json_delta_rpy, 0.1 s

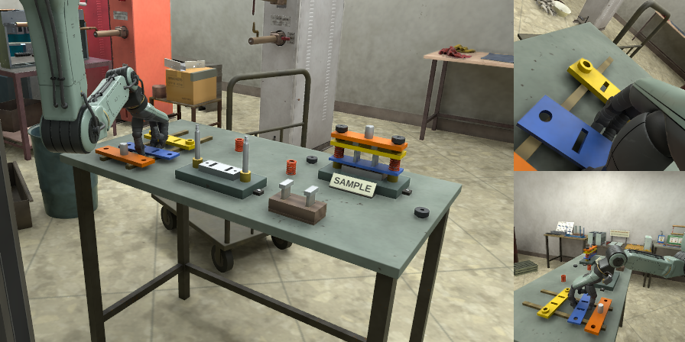R 255 455 21, 0 0 -100, 67 75 0, 44, tips 20 22 149, 31 85 150, 8 85 150, -13 49 72. Base. Camera 218 -998 507, 24 90 -36, 97 -24 4

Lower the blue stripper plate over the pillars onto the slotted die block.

{"arm": {"position": {"x": 0.2, "y": -0.2, "z": 9.4}, "grip": 0.26, "ring": {"ring_x": 0.0, "ring_y": 0.8, "ring_z": -1.9}}}
